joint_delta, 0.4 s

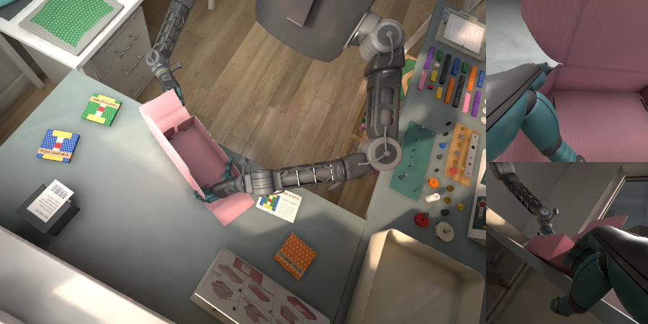R joints -27 45 -5 96 -24 54 54, 382 -258 777, 47 68 -56, 30 47 83, 54, tips 15 12 124, 21 82 125, 4 81 125, -12 83 122. L joints 64 38 -88 86 92 -31 44, 558 16 826, -34 -66 -67, -94 23 26, 96, tips 18 37 105, 21 -131 106, 4 -130 108, -13 -131 104. Torso joints 399. Base. Camera 831 167 1814, -36 -8 -93, -53 84 13

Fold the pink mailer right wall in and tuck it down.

R534529491549488451561501t500500500i500500500m499502499r500500500 L487506489512472528509500t482490506i497511506m500501501r500500500 T499 B500500500
